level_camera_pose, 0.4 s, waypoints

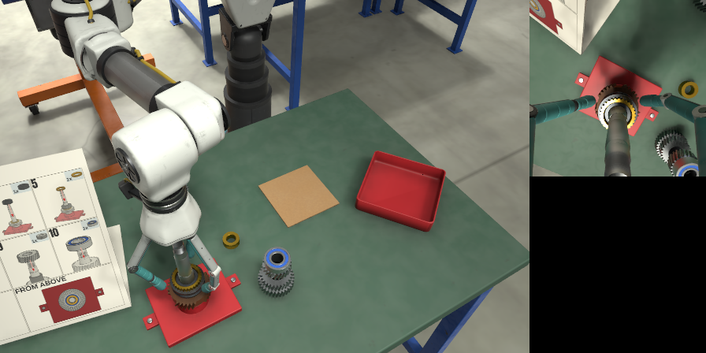R -135 667 378, 0 100 0, 90 0 44, 69, tips 0 -41 199, 35 21 200, -35 20 200. Base. Camera 765, 0 75 67, 100 1 0
R466667345500600500590500544069t500500500i500500500m500500500 B500500500

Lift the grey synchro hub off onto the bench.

R466671345500600500590500544053t500506500i493496500m506496500
